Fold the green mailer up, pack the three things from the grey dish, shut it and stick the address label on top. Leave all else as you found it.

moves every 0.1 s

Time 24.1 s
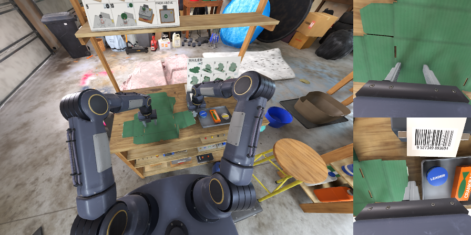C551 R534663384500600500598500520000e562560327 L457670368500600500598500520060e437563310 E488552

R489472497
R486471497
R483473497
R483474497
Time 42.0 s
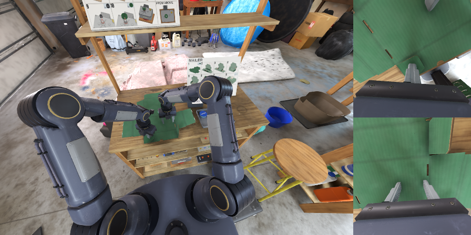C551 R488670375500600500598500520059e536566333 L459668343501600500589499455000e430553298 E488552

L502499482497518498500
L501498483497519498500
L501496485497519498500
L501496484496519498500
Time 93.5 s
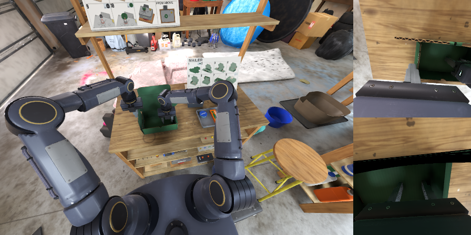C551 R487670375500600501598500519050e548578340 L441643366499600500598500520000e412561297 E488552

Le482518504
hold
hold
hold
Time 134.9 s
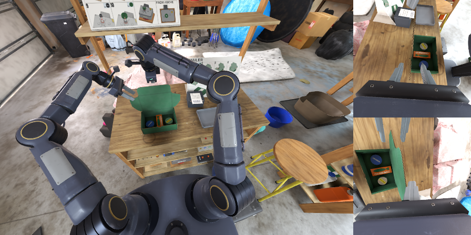C552 R469600393492591541483458589000e540562329 L439619383563577512519500402046e393586299 E488552

hold
hold
hold
R500501502 L510509500
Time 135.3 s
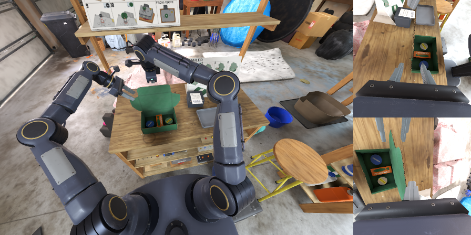C552 R469600393492591541483458589000e540562329 L440619384563577512519500402046e394586299 E488552

R500503505 L518520502
R500505507 L521524503e501515508
R499505507 L519521503500500500460e502515508
R499504506 L512513501500500500460e503508506
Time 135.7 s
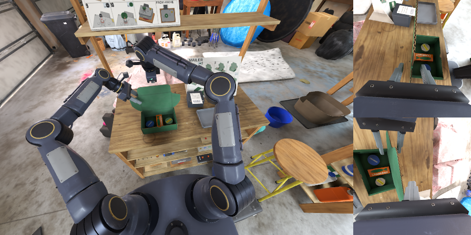C552 R468602397492591541483458589000e538564330 L448629385563577512518500402046e394591302 E488552

R500505505 L505504500500500500460
R500507503 L501499499
R500508502
R501508500 L500499499500500500467
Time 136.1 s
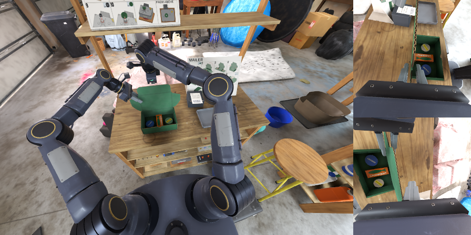C552 R468605398492591541483458589000e537565331 L448629385563577512518500402012e394591302 E488552

R502508498 L501499499
R501508497
R501507496
R503503488
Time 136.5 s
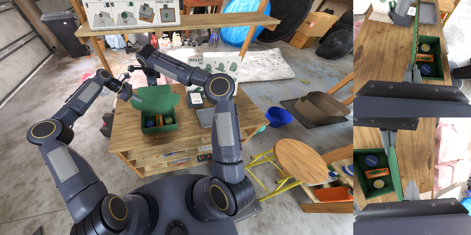C552 R468609397492591541483458589000e539565332 L448629385563577512518500402002e394591302 E488552

R505498479e514493497
R506497475e515492496
R505499477
R504503479
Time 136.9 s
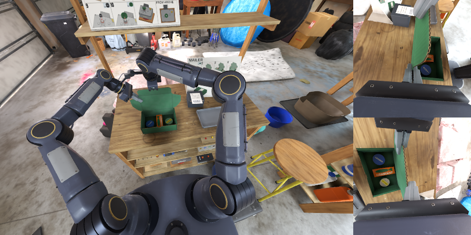C552 R470609388492590542483457589000e545562330 L448629385563577512517501401002e394591302 E488552

R503505481
R503509483
R503512485499500500500
R503516488
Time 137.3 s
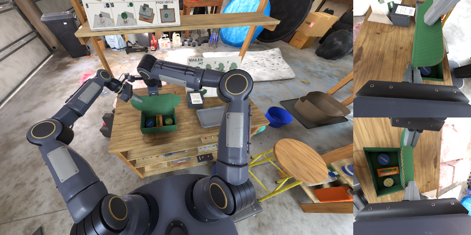C552 R471613383492590543484457589000e548560328 L448629385563576512517501401002e394591302 E488552

R502518491
R502519494
R502518496
R502516496
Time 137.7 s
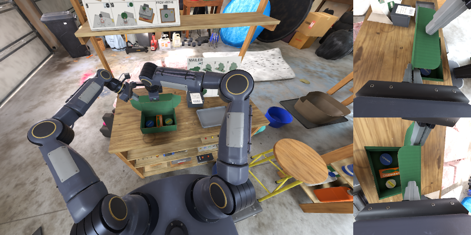C552 R471619381492590542484457589000e549560328 L448629385563576511517501401002e394591302 E488552

R502514495e501507505
R502510496
R501505498
hold
hold
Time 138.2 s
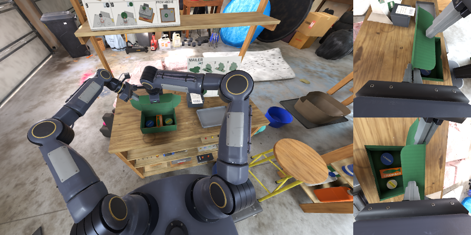C552 R471622380492590542484457589000e550561329 L448629385563576511517501401002e394591302 E488552

R511487494494500503540
R523473490489499505500
R536470496487499506500
R541478504487499506500 L500499499500499500534
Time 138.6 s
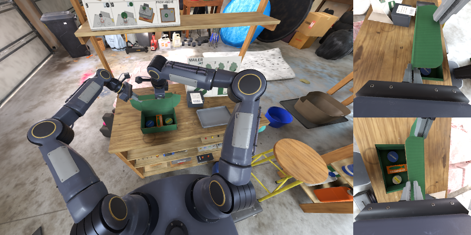C552 R480613378486594531485467593015e559559327 L448629386563576512518500402002e394591302 E488552

R545485511487500506500e532508500
R544490514487500506500
R541499519487499506500
R538508523487499507500
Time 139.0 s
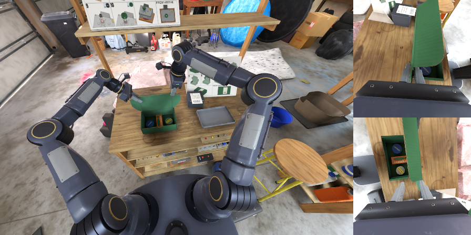C552 R498610384477597512486485598040e571563327 L448629386563576512518500402018e394591302 E488552

R534515524488500506500
R530519523489500506500 L499500499500500502500
R514529515492500504500 L492500498499501507500
R496537505e499523514 L486500497498502513500
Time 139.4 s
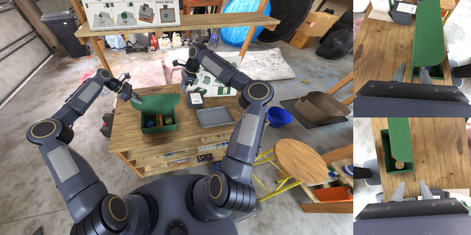C552 R509619393469595496487499599040e573574333 L446629385560579511518500402036e395590302 E488552

R488534499 L482500497498502516500
R490525498 L481500497497502518500
R495512498500500500500 L481500497497502518500
L482499497498502516500
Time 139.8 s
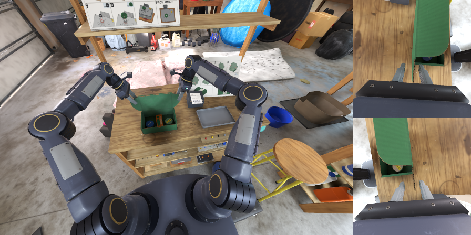C552 R505630393469595496486500599040e573579335 L438630385539592506515500401036e401583304 E488552

R500500499 L489499497499502510500
R500499499
hold
R500499499500500500460 L500500499500499500464
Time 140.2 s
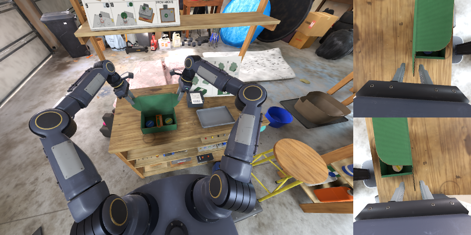C552 R505630393469595496486500599040e573579336 L436630384531595504513500401036e402581305 E488552

hold
L500499499500500500500
hold
hold
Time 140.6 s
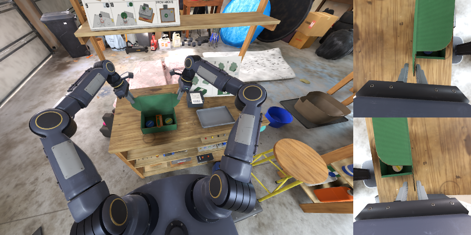C552 R505630394469595496486500599016e573579336 L435630384530595504514500401012e403581305 E488552

hold
hold
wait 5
R499499498 L500500498
hold
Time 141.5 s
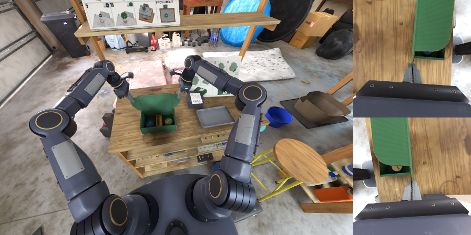C552 R505630394469595496487500599002e573579335 L435630384530595504514500401002e402581305 E488552

hold
R499499498
hold
R499499498500501500500 L500500498500499500500
R499499496500507500500 L500500496500492500500
R499500493500514500500 L501501494500485500500
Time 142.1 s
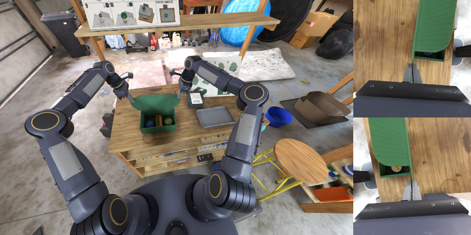C552 R505630393469595498494500600002e574578335 L435630383530595507521500402002e401580303 E488552

R499500491500518500500 L502501493500482500500
R499500491500519500500 L502501493499482500500
R498499492499518500500 L502501494499482500500e494494491
R498499493499519500500 L503500494499481500500
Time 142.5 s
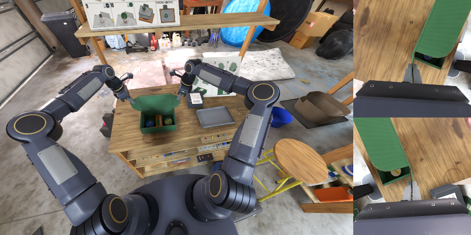C552 R505630390469595507521500598002e578572330 L436630381527595515547501411002e398576298 E488552

R497499493499519500500 L503500494499481500500
R497499492499519500500e499490493 L503500494500481500500
R497499492500518500500e498491494 L504500494500482500500
R497499493499519500500 L504500494499482500500
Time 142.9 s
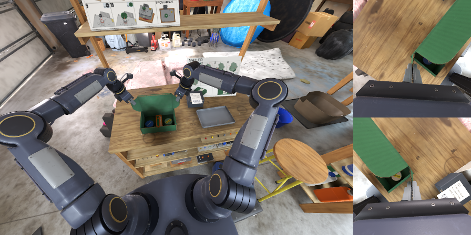C552 R504630387472595515547500588002e578567326 L438630379522595522569501428002e397571293 E488552

R496499493499519500500 L504500495499481500500
R496499493499519500500 L505500495500481500500
R496499494499518500500 L505500495500482500500
R495499494499518500500 L505500496499482500500
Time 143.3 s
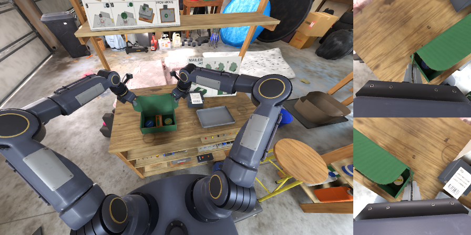C552 R502630385477595522570500572002e576561323 L440630378516595527586500450002e399565290 E488552

R495499494499518500500 L505500496499482500500
R495499494499518500500 L506500496500482500500
R495499495499519500500 L506500497500481500500
R495499495499519500500 L506500497500481500500e509494503
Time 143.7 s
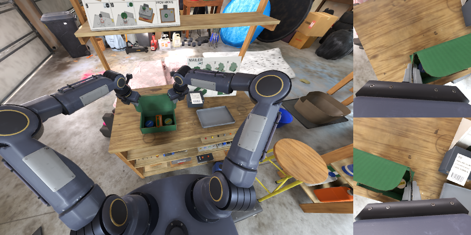C552 R500630384484595527587500550002e571557321 L442630377508595530597500475002e404560289 E488552

R494499496499518500500e488497502 L506500498500482500500
R494499496499518500500e487498503 L506500498500482500500
R494499497499518500500e486498502 L506500498500482500500
R494499497499518500500e485498502 L506500499500482500500
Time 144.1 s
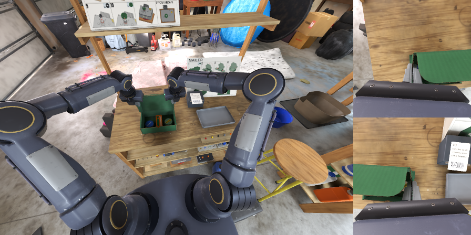C552 R497630383492595531597500524002e565555321 L444630377499595531600500503002e408558290 E488552

R494499497499519500500e484499503 L506500499500482500500
R495500496500517500500 L506501499501483500500
R498502492507510501500 L505503493508489501500
R501505486514504502500 L503506487515496502500
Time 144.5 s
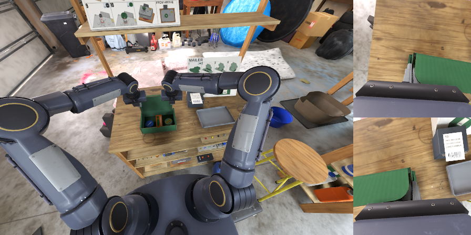C552 R496631380498592539600501505002e560552319 L446631375492592538597499523002e413554290 E488552

R502507483518501503500 L502508483518500503500
R502508483518500502500 L501509484518500503500
R502510485518500502500 L501510485518500503500
R503511486518500503500 L501511485518500503500
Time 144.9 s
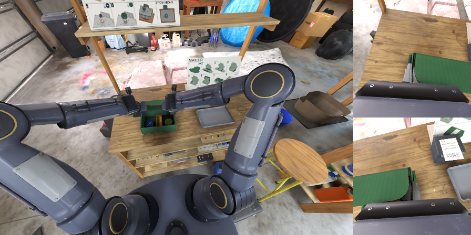C552 R496635374494578563600503506002e559546312 L447634369489578562598497521002e415546280 E488552

R503511487517501503500 L501512486517500503500
R503512488518501502500 L501514487518499503500
R502513489518501502500 L500515488518499503500
R502514490518501503500 L500515490518499502500
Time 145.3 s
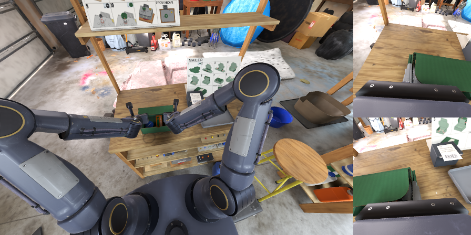C552 R497641370492558581600505507002e554546314 L448640364486557581598496519002e416547282 E488552

R501514492518501503500 L500516492517499502500
R501513493517501503500 L501515493516499502500
R500507495510500502500 L500509495510499501500
R500502497504500501500 L500504497
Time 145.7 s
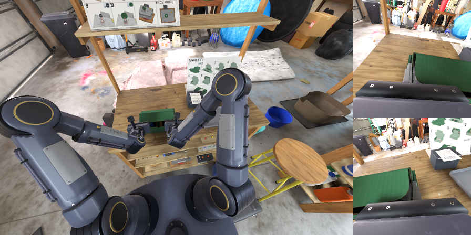C552 R498645367490541591600506508002e544555324 L448644361485540591598494519002e413558294 E488552

hold
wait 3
R500498500
hold
R500498500
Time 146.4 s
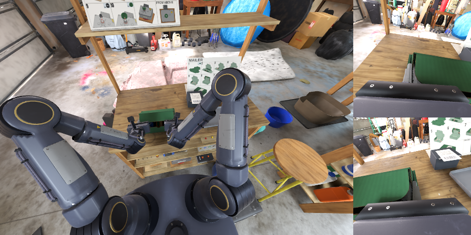C552 R497645368490541591599507508002e544556324 L448644362485540591598494519002e413558294 E488552

hold
hold
hold
L500499499500500500500
hold
hold
hold
L500499499
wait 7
L500499499500500500518
hold
